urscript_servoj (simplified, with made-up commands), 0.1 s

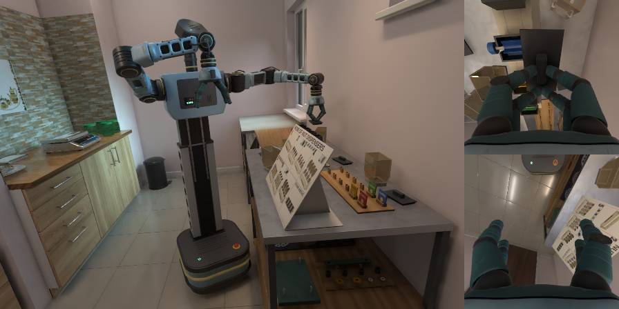R joints 116 20 -91 95 115 -96 -14, 411 -18 403, 0 0 -100, 0 100 0, 112, tips 19 -66 131, 19 66 131, -19 66 131, -19 -66 131. L joints 81 117 -89 93 -87 82 39, 239 648 221, 1 2 -100, 45 89 2, 8, tips 19 12 130, 19 -12 130, -19 -5 128, -19 6 128. Torso joints 754. Base. Camera 1361 -313 494, -89 34 -30, 38 92 -9
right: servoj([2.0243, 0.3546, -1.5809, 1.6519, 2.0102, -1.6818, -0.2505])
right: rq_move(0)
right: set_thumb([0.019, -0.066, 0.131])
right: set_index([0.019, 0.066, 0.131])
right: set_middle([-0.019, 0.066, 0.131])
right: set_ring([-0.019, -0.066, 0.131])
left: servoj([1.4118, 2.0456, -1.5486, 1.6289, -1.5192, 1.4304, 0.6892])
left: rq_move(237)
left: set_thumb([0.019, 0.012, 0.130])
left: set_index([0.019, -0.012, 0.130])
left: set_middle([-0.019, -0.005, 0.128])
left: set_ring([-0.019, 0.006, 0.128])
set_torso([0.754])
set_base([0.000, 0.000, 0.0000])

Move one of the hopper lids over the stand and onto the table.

right: servoj([2.0187, 0.3576, -1.5857, 1.6617, 2.0032, -1.6721, -0.2471])
left: servoj([1.4523, 2.2596, -1.5597, 1.9504, -1.5366, 1.4610, 0.8178])
left: rq_move(255)
left: set_thumb([0.019, -0.004, 0.123])
left: set_index([0.019, 0.013, 0.117])
left: set_middle([-0.019, 0.012, 0.119])
left: set_ring([-0.019, -0.011, 0.118])
set_torso([0.759])
set_base([0.000, 0.000, -0.0002])
